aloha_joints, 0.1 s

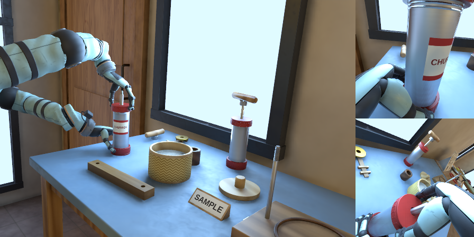R joints 119 32 -94 62 132 -132 164, 627 -113 171, -3 -1 -100, 38 -92 0, 66, tips 13 3 104, 17 82 106, 3 81 105. L joints 80 24 -72 83 34 -62 150, 626 -114 19, 26 -72 -64, -94 -34 0, 61, tips 13 -4 104, 18 -77 106, 3 -78 106. Torso joints 182. Base. Camera 58 -967 387, 68 69 -24, 72 -69 7
[1.404, 0.412, -1.248, 1.447, 0.601, -1.086, 2.612, 0.76, 0.013, -0.004, 0.104, 0.018, -0.077, 0.106, 0.003, -0.078, 0.106, 2.081, 0.554, -1.638, 1.078, 2.296, -2.303, 2.863, 0.81, 0.013, 0.003, 0.104, 0.017, 0.082, 0.106, 0.003, 0.081, 0.105, 0.182, 0.000, 0.000, 0.000]

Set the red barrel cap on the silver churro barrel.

[1.405, 0.412, -1.247, 1.448, 0.603, -1.088, 2.613, 0.57, 0.015, -0.030, 0.101, 0.017, -0.059, 0.105, 0.003, -0.069, 0.105, 2.015, 0.684, -1.509, 1.303, 2.041, -2.151, 2.573, 0.88, 0.013, -0.001, 0.104, 0.017, 0.084, 0.106, 0.003, 0.084, 0.105, 0.182, 0.000, 0.000, 0.000]
